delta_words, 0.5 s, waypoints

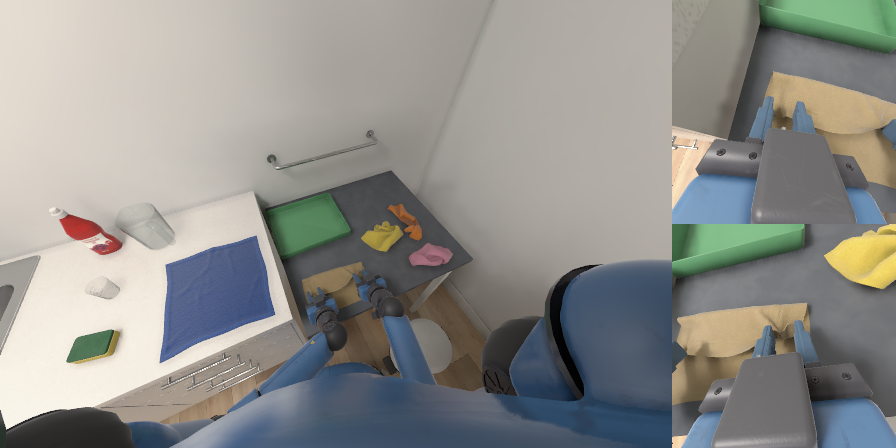R 93 812 377, -32 58 75, 92 0 39, 30. L -79 813 304, -33 58 75, 91 0 40, 30. Base. Head -10 52. Camera 1635, 0 79 61, 100 0 0

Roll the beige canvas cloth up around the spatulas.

R right 14 up 8 near 22 tipnear 3 tipright 1 L right 4 up 7 near 26 tipnear 3 tipright 1 B500500499
